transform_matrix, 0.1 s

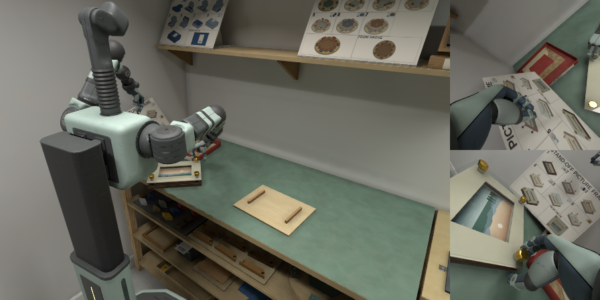R 569 23 927, 0 -2 -100, -6 100 -2, 45, tips 12 12 105, 22 72 106, 4 69 106, -8 34 55. L 486 341 1174, -26 -7 -96, -96 -9 26, 0, tips 15 -36 105, 19 -48 105, 5 -42 105, -9 -34 56. Base. Camera -527 -744 1617, 79 44 -43, 49 -87 -1
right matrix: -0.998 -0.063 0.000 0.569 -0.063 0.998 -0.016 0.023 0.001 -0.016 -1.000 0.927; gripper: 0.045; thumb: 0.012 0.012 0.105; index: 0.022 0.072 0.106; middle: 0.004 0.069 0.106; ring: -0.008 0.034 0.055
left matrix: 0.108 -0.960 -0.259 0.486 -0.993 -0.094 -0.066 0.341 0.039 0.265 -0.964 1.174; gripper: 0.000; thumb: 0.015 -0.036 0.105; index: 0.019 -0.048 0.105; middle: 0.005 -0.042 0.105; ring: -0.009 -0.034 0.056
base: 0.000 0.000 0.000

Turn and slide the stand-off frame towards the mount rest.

right matrix: -0.998 -0.060 0.001 0.570 -0.060 0.998 -0.019 0.020 0.000 -0.019 -1.000 0.927; gripper: 0.041; index: 0.020 0.066 0.105; middle: 0.005 0.066 0.105; ring: -0.008 0.034 0.056
left matrix: 0.108 -0.960 -0.259 0.486 -0.993 -0.095 -0.065 0.341 0.038 0.264 -0.964 1.174; thumb: 0.015 -0.051 0.099; index: 0.018 -0.045 0.103; middle: 0.005 -0.036 0.102; ring: -0.009 -0.034 0.054
